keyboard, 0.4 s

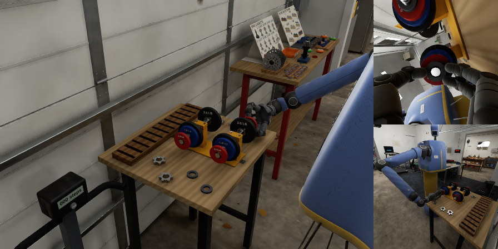R 289 726 1258, -63 -7 -77, 31 89 -34, 35, tips 0 -31 158, 15 28 160, -15 26 158. Base. Camera 831, 0 50 86, 100 -1 0

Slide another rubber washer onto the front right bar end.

> s1 x15 middle 0 1 1
